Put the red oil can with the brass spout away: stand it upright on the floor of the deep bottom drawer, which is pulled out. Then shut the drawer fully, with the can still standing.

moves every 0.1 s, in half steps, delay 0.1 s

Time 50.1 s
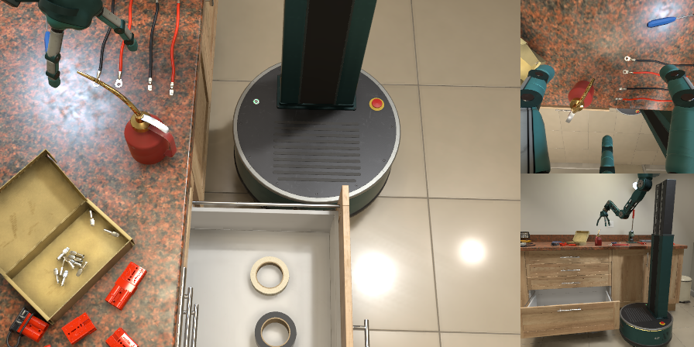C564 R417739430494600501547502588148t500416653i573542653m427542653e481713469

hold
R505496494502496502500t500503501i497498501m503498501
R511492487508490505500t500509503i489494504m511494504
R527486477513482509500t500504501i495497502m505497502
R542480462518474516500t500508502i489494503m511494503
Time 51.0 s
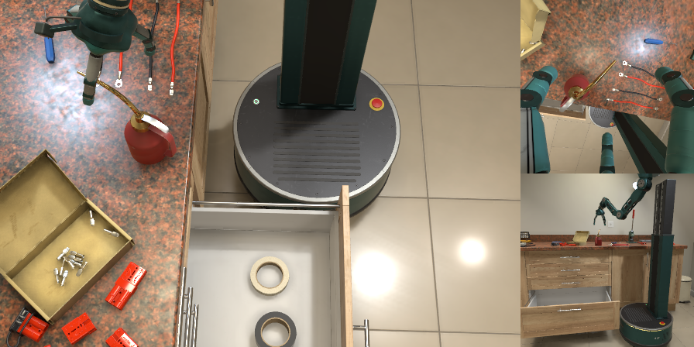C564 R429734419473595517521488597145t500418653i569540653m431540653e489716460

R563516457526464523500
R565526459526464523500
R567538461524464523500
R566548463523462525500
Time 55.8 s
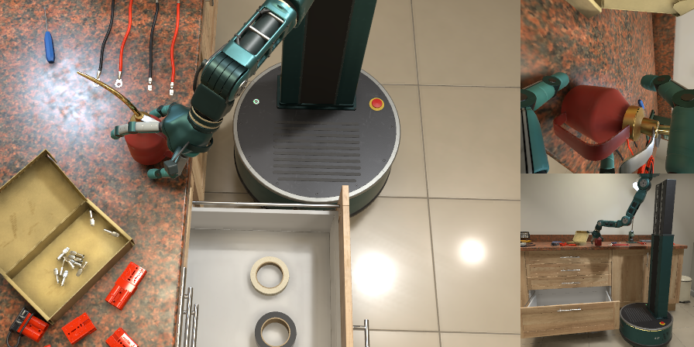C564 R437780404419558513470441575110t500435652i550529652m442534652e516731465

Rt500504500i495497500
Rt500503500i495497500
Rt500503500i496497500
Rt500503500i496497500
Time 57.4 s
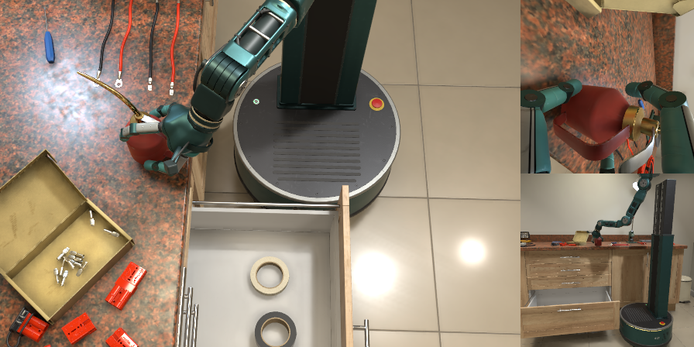C564 R437780404419558513470441575083t500454652i532518652m442534652e516731465

Rt500504500i496498500
Rt500504500i496498500
Rt500504500i496498500
Rt500504500i496498500
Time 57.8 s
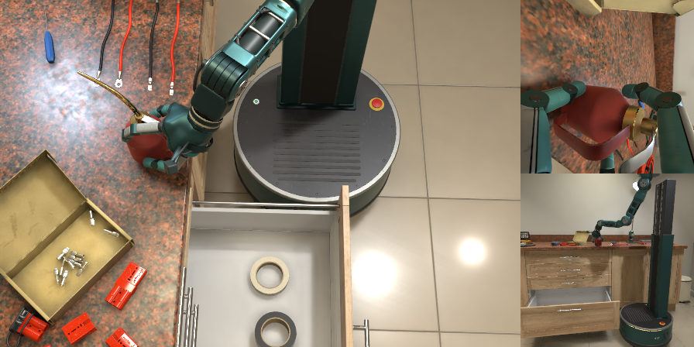C564 R437780404419558513470441575077t500459652i527516652m442534652e516731465

Rt500504500i496498500
Rt500504500i496498500
Rt500504500i496498500
Rt500504500i501500500
Rt500501500
Rt500511497i485491493m518490501
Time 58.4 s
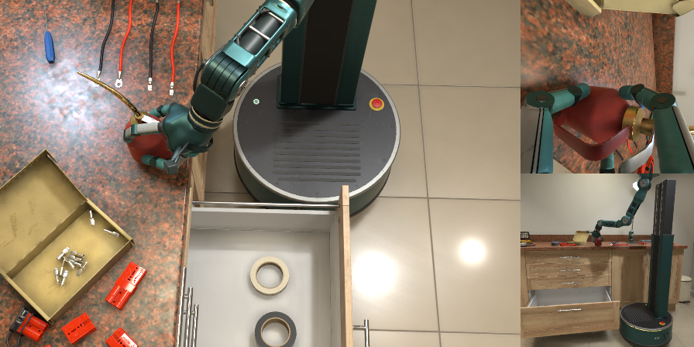C564 R437780404419558513470441575070t500465652i524514653m442534652e516731465

Rt500523491i470483483m536480497
Rt500531485i462478472m548472489
Rt500529486i465480474m548472489
Rt500526487i466481475m549472488
Rt500525488i467481476m548473489
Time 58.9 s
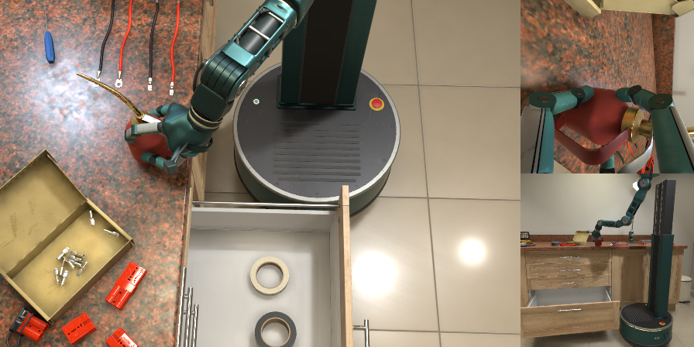C564 R437780404419558513470441575062t500470650i519511651m443533652e516731464

Rm548473490
R502498502i467482477
R502486502t500525489i467482477
R502466502i467483477
R511440509t500523490i469485478
R526424517i471486479
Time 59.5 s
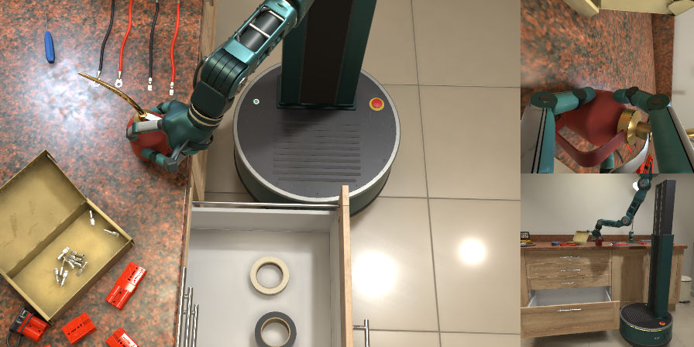C564 R438777404420558513470441575059t500473650i516509650m441534652e516732465

R555432508502492500500i470486479m549472490
R579450491502482502500i470487479
R594474468500476502500i470487479
R596490452500472500500i470488479
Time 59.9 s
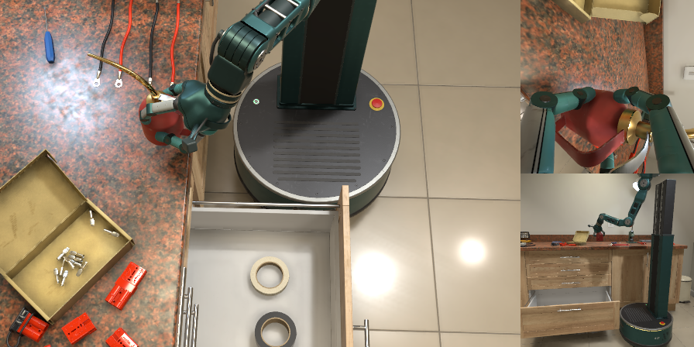C564 R448764405419558507465441573059t500473650i516509650m441534652e522734469

R595500444502470500500i470488479
R593504444502468500500t499521490i469488479
R594506448500466500500i469489480
R596506452500464500500t499521491i470489480m548472490
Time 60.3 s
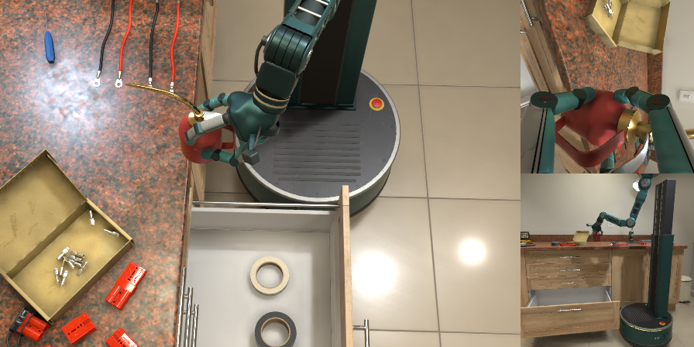C564 R469763393419558490450441563059t500473650i516509650m441534652e528736471

R595506456500464500500t499521491i470490480m548472490
R595506460500464500500t499521491i470490480m548472490
R590508468500464498500t499521491i470490481m548472490
R581508473500466498500t499521491i470491481m548472490
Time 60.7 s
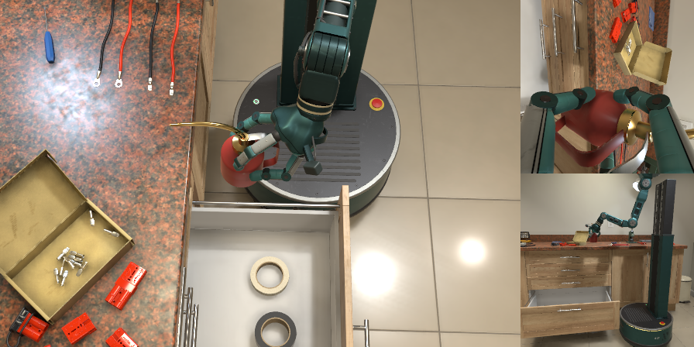C564 R489765383424557468435441548059t500473650i516509650m441534652e533737473

R560504480500474500500t499521491i470491481m548472490
R541502488500482500500t499520491i470491481m548472490
R523500494t499520491i470492482m548472490
Rt499520491i470492482m548472490
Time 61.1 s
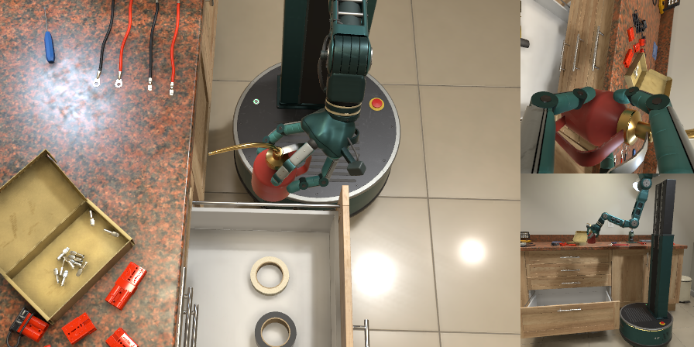C564 R503766378432558454427441534059t500473650i516509650m441534652e535737474

Rt499520491i470492482m548472490
Rt499520491i470493482m548472490
Rt499520491i470493482m547472490
R500502502t499520491i470494483m547472490
R500510502t499519491i471494483m547471490e500512500
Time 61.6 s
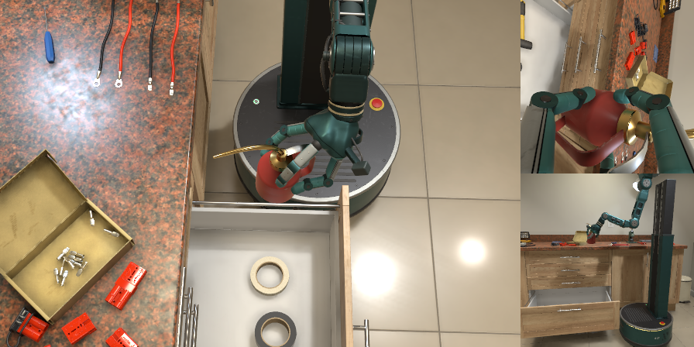C564 R504767377433558454426441533059t500473650i516509650m441534652e535737474

R500520502t499519491i471494483m548471489e500522498
R500526500t499519491i471495483m548471489e500530498
R500532500t499519492i471495484m548471490e500536498
R500540500t499519492i471495484m547471490e500542500
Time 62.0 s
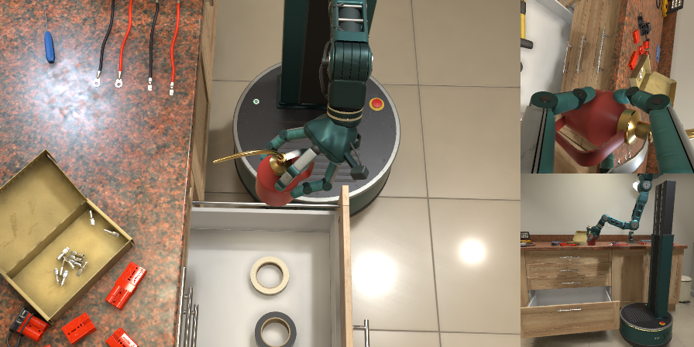C564 R504772377433558454426441533059t500473650i516509650m441534652e535741474

R502546502t499519492i471496484m547471490e500544500
R502550502t499519492i471496484m548471489e500542502
R500546502t499518492i471497485m548471489e500540500
R500538500t498518492i471497485m548471489e500540500
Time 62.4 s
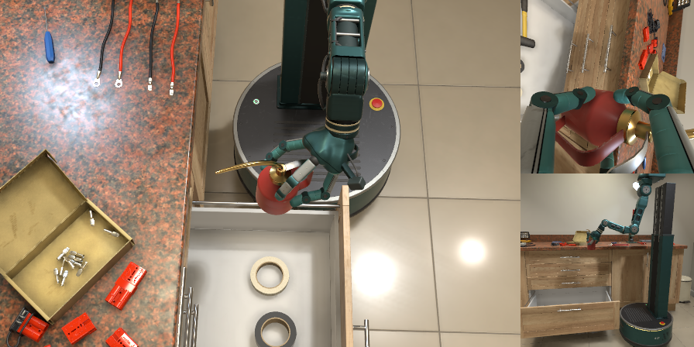C564 R504782378433558454426441533060t500473650i516509650m441534652e535751475

R500536500t498518492i471497485m547471489e500540498
R502540500t498518492i471498485m547471489e500540500
R502538500t498518492i472498485m547471489e500540500
R500538502t498518492i471499485m547471489e500540500
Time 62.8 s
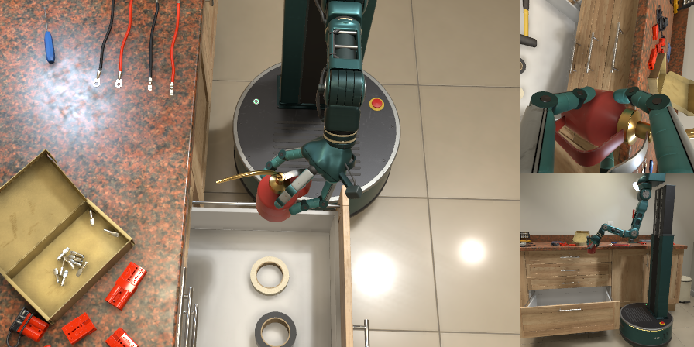C564 R504791377433558454426441533060t500473650i516509650m441534652e535759475

R500538502t498518492i471499485m547471489e500540500
R500538502t498518493i471499486m547471490e500540498
R502536500t498518493i471499486m547471490e500540498
R500536500t498518493i471499486m547471490e500540498
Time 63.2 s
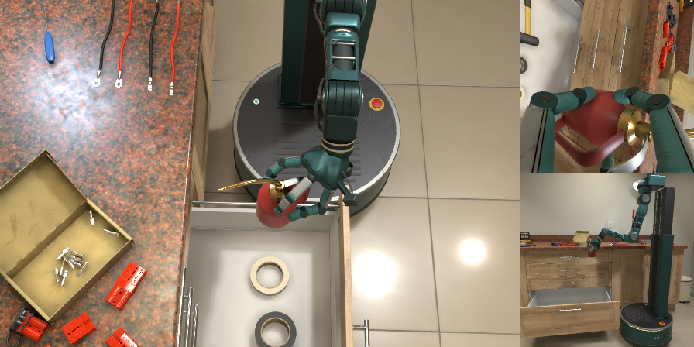C564 R504800378433558454426441533060t500473650i516509650m441534652e535768475

R500540500t498518492i471499485m547471489e500540498
R500540500t498518492i471499486m547470489e500540500
R502536502t498518492i471499486m547471489e500540500
R502536502t498518492i471499486m547471489e500540500
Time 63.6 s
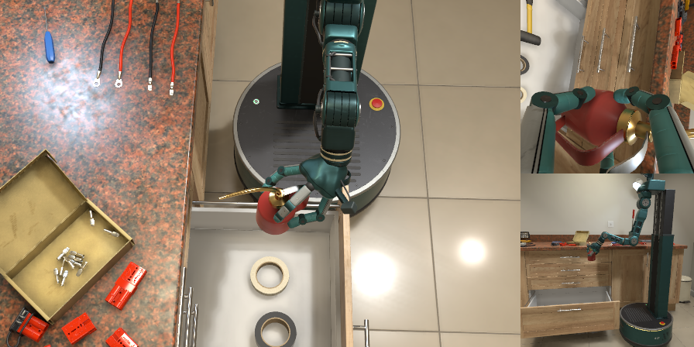C564 R504809377433558454426441533060t500473650i516509650m441534652e535777475

R500540500t498518492i471499485m547471489e500540500
R500538500t498518492i471499485m546471489e500540498
R500538500t498518492i471500486m546471490e500540498
R500536502t498518492i472500486m546471489e500540500
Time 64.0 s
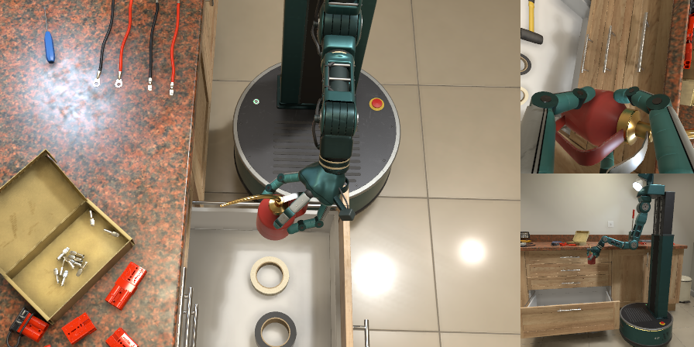C564 R504817378433558454426441533060t500473650i516509650m441534652e535785475

R500536502t498518492i472500486m547470489e500540500
R502538500t498518492i472500486m547470489e500540498
R502540500t498518492i472500486m546471490e500542498
R500540500t498518492i472500486m546471490e500542500
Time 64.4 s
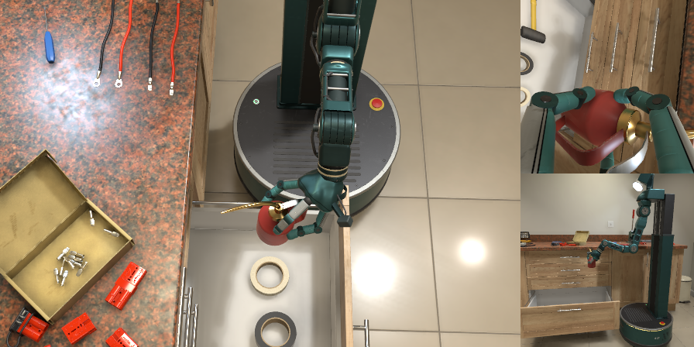C564 R504826378433558454426441533060t500473650i516509650m441534652e535794475

R500538502t498518492i472500486m546471489e500542500
R500540502t498518492i472500486m546470489e500542500
R500540500t498518492i472500486m546470489e500542498
R500538500t498518492i472500486m546470489e500542498
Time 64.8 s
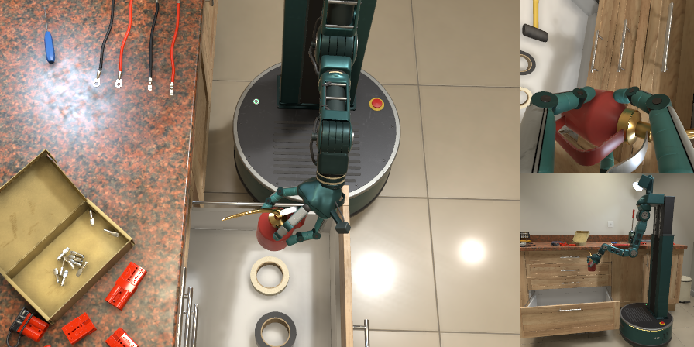C564 R504835378433558454426441533060t500473650i516509650m441534652e535803475

R502530500t498518492i472500486m546470489e500542498
R502522500t498518492i472500486m546470489e500536498
R500514500t498518492i472500486m546470490e500522498
R500508502t498518492i472500486m546470489e500510500
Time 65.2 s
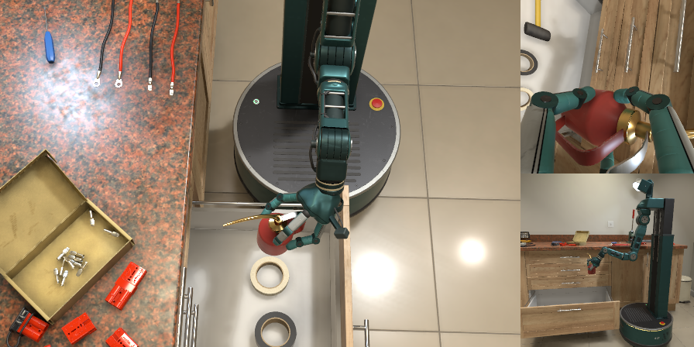C564 R504841377433558454426441533060t500473650i516509650m441534652e535812474

Rt498518492i472500486m546470489
Rt498518492i472500486m546470489
Rt498518492i472500487m545470490
Rt498518492i472500487m545470490
Rt498518492i472500486m546470489
R500500500t498518492i472500486m546470489
R500506500t498518492i472500486m546470489e500508498
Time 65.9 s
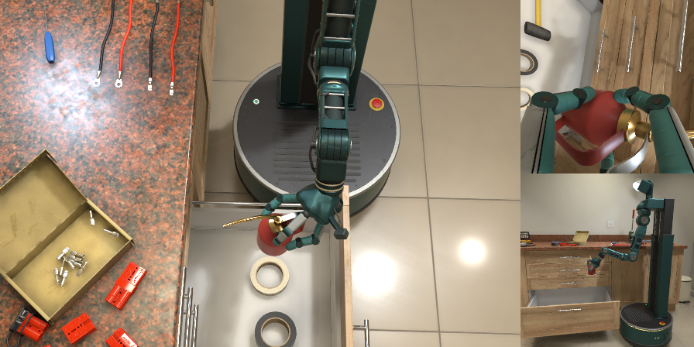C564 R504842378433558454426441533060t500473650i516509650m441534652e535813475

R500514500t498518492i472500487m545470490e500518498
R500524500t498518492i472500487m545470490e500526500
R500530500t498518492i472500487m545470490e500532500
R502538500t498518492i472500487m546470489e500538500
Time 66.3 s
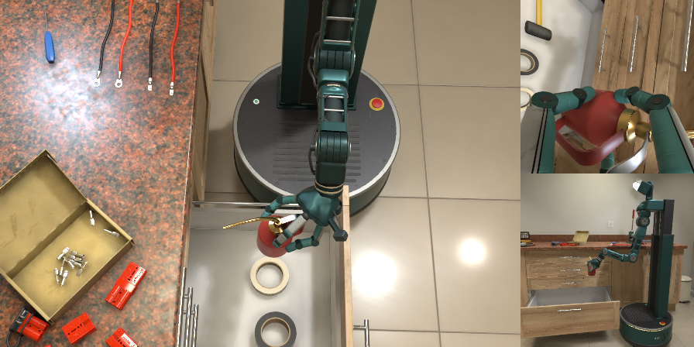C564 R504846378433558454426441533060t500473650i516509650m441534652e535816474

R502546502t498518492i472500487m546470489e500542500
R500552502t498518492i472500487m545470490e500542502
R500546502t498518492i472500487m545470490e500542500
R500540500t498518492i472500487m545470490e500542500
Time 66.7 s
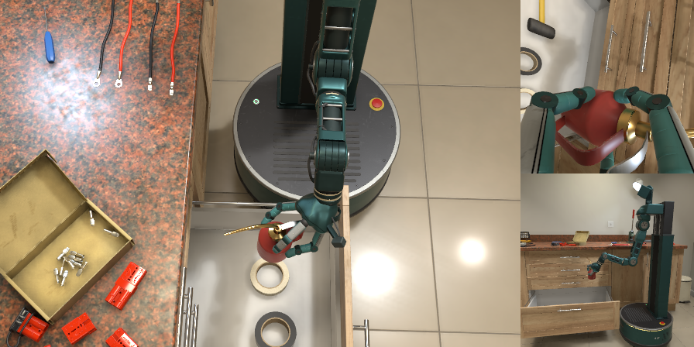C564 R504856378433558454426441533060t500473650i516509650m441534652e535825475

R502540500t498518492i472501487m545470489e500542498
R502540500t498518492i472501487m545470489e500542498
R500540500t498518492i472501487m545470489e500542498
R500538500t498518492i472501487m545470490e500542498
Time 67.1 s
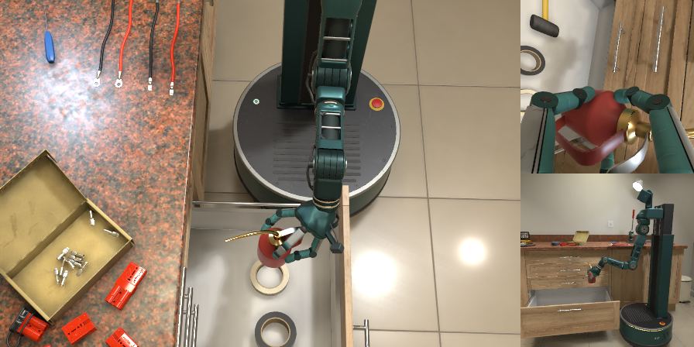C564 R504865378433558454426441533060t500473650i516509650m441534652e535834475

R500540500t498518492i472501487m545470490e500542500
R500538500t498518492i472501487m545470490e500542500
R500540502t498518492i472501487m545470490e500542500
R500538500t498518492i472501487m545470490e500542500
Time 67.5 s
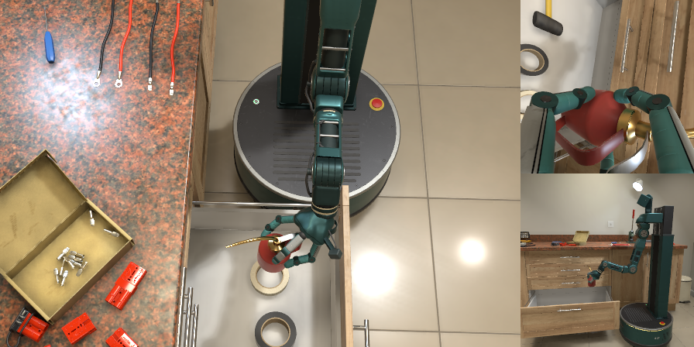C564 R504874378433558454426441533060t500473650i516509650m441534652e535843475

R502542500t498518492i472501487m545470490e500542500
R502540500t498518492i472501487m545470490e500542500
R500542502t498518492i472501487m545470490e500542500
R500540502t498518492i472501487m545470490e500542500
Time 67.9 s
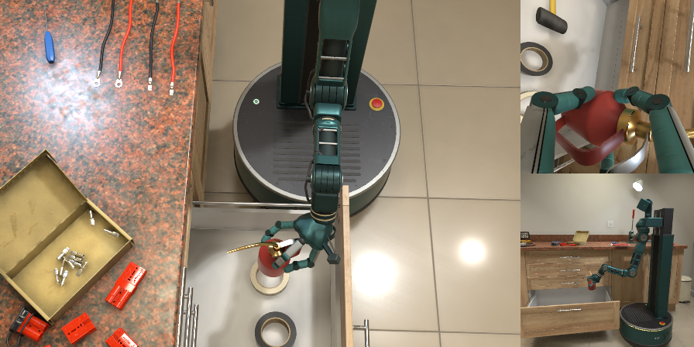C564 R504883377433558454426441533060t500473650i516509650m441534652e535852475

R500538500t498518492i472501487m545470490e500542498
R500538500t498518492i472501487m545470490e500542498
R500540500t498518492i472501487m545470490e500542500
R502540502t498518492i472501487m545470490e500542500
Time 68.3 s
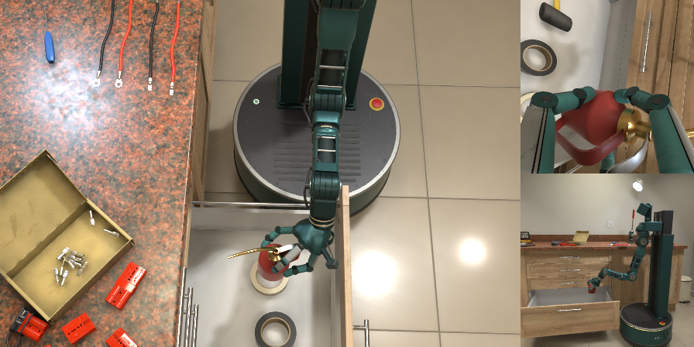C564 R504892377433558454426441533060t500473650i516509650m441534652e535862475

R502540500t498518492i472501487m545470490e500542500
R500540500t498518492i472501487m545470490e500542500
R500538500t498518492i472501487m545470490e500542498
R500540500t498518492i472501487m545470490e500542500
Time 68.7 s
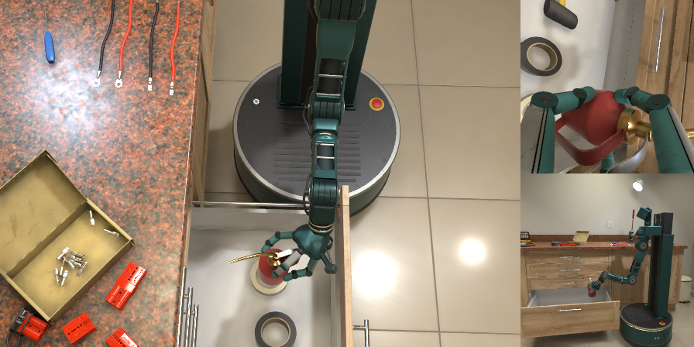C564 R504901378433558454426441533060t500473650i516509650m441534652e535871475

R500542500t498518492i472501487m545470490e500542500
R500540500t498518492i472501487m545469490e500542500
R500538502t498518492i472501487m545469490e500542500
R502534500t498518492i472501487m545470490e500542498
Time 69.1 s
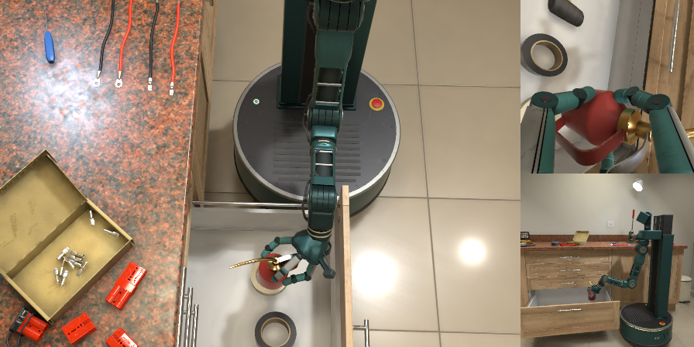C564 R504911378433558454426441533060t500473650i516509650m441534652e535880475

R502528500t498518492i472501487m545470490e500542496
R500520500t498518492i472501487m545470490e500532498
R500512502t498518492i472501487m545469490e500516500
Rt498518492i472501487m545469490
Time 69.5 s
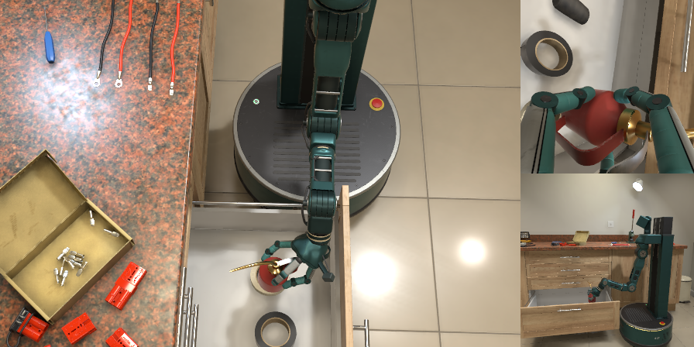C564 R504917378433558454426441533060t500473650i516509650m441534652e535888474

Rt498518492i472501487m545469490
Rt498518492i472501487m545469490
Rt498518492i472501487m545469490
R500500500t498518492i472501487m545469490
R500502500t498518492i472501487m545469490
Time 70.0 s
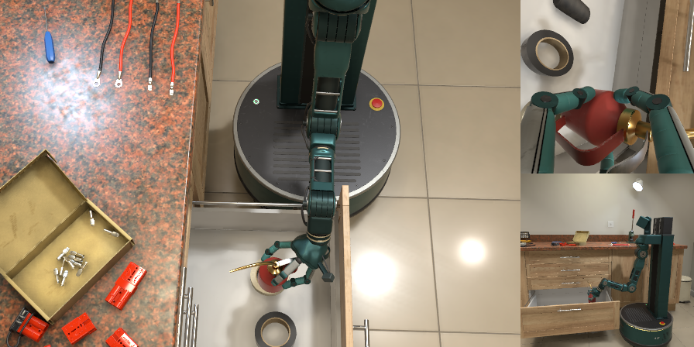C564 R504918378433558454426441533060t500473650i516509650m441534652e535889475

R494510499t498518492i472501487m545469490
R484522500t498518492i472501487m545469490
R474538503t498518492i472501487m545469490
R464552502t498518492i472501487m545469490
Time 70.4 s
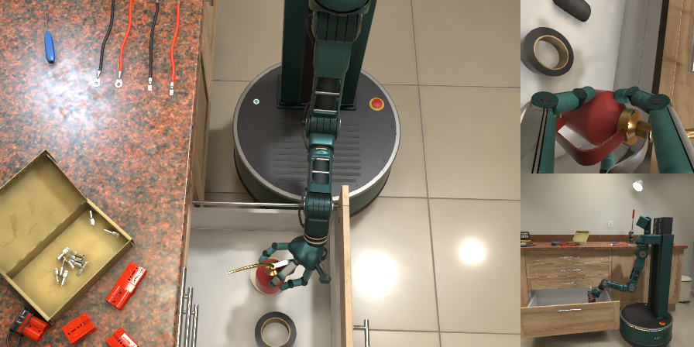C564 R502921378433558454426441533060t500473650i516509650m441534652e535889475

R453568503502498500500t498518492i472501487m545469490
R447578502t498518492i472501487m545469490
R443580502t498518492i472501487m545469490
R441576502t498518492i472501487m545469490
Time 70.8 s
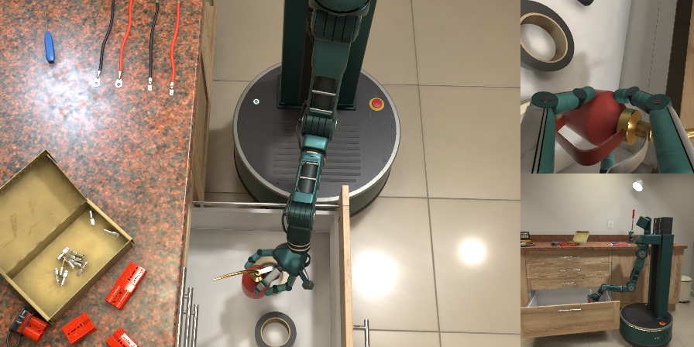C564 R491937378433558454426441532060t500473650i516509650m441534652e532889475

R437564503t498518492i472501487m545469490
R431548503t498518492i472501487m545469490
R429532502t498518492i472501487m545469490
R431524503t498518492i472501487m545469490
